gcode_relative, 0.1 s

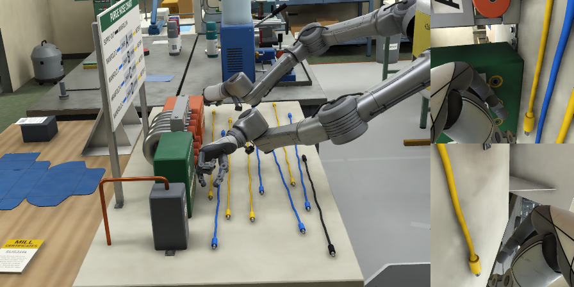R 801 -518 44, 4 -82 -57, 100 1 5, 9, tips 16 33 134, 17 68 135, 7 47 80, -10 44 71. L 788 231 44, 12 81 -57, -99 11 -5, 9, tips 16 -33 134, 17 -68 135, 7 -47 80, -11 -44 72. Base. Camera 703 1627 724, 4 -93 -37, -100 -2 -5

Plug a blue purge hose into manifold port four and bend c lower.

T1 G91 G1 X-0.1 Y0.4 Z-6.0
T2 G91 G1 X0.1 Y0.1 Z-6.0 A0.1 B-0.1 C-0.2 S8.8
